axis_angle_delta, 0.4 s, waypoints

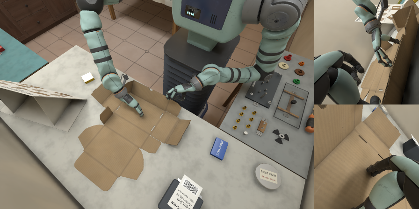R 450 -97 13, 1 2 -100, 6 100 2, 81, tips 13 -10 103, 17 88 104, 4 89 104. L 331 55 85, 52 -13 -85, -67 56 -49, 32, tips 13 -9 91, 13 -70 92, 5 -37 62. Base. Camera 660 216 684, -39 -31 -87, -59 80 -2

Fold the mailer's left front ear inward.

right position: -0.1 -0.1 -0.7; rotation: -0.94 0.32 0.06 1.3; thumb: 0.0 -0.1 0.0; index: 0.0 0.2 -0.1; middle: 0.0 0.2 0.1
left position: 0.5 0.2 -4.1; rotation: -0.19 -0.65 0.73 6.4; thumb: 0.0 0.0 0.0; index: 0.0 0.0 0.0; middle: 0.0 0.0 0.0
base: 0.0 0.0 0.0
